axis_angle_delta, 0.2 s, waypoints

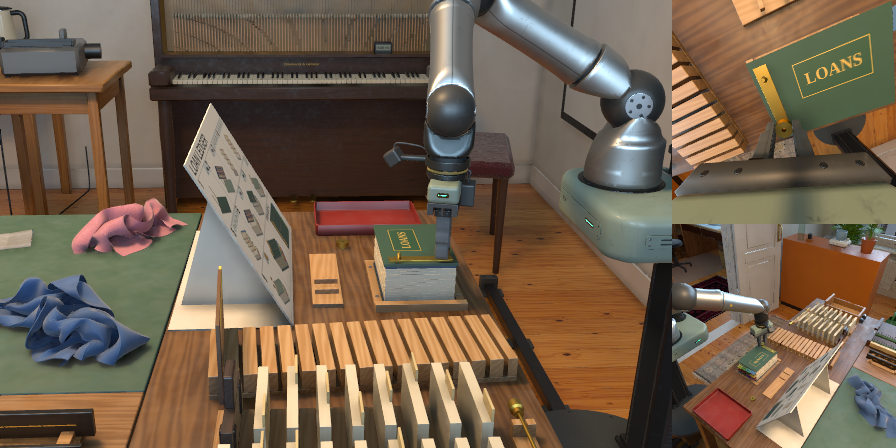R 451 292 100, 0 0 -100, -27 -96 0, 23. Base. Camera 689 1434 575, -5 -93 -35, -100 6 1

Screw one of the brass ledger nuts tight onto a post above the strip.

position: -0.1 0.0 0.0; rotation: 0.00 0.00 -1.00 45.5; gripper: 0.0
base: 0.0 0.0 0.0
